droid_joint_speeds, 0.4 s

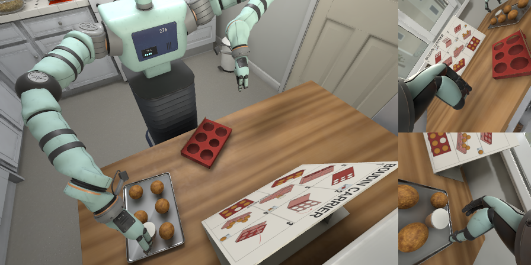R joints 97 57 -105 56 121 -33 -8, 726 -334 84, 12 -17 -98, 89 45 3, 57, tips 12 4 106, 18 73 107, 3 74 106. L joints 118 88 -111 142 61 -58 95, 454 195 163, 13 1 -99, -94 33 -12, 0, tips 17 -37 68, 15 -39 104, 6 -36 62. Torso joints 185. Base. Camera 890 -211 629, -56 27 -78, 49 87 -5

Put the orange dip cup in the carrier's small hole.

[0.09, 0.10, -0.09, 0.34, -0.18, 0.12, 0.12, 0.18, 0.000, 0.000, 0.000, 0.000, 0.005, -0.001, 0.000, 0.005, -0.002, 0.00, 0.00, 0.00, 0.00, 0.00, 0.00, 0.00, 1.00, 0.000, 0.000, 0.000, 0.000, 0.000, 0.000, 0.000, 0.000, 0.000, 0.000, 0.000, 0.000, 0.000]
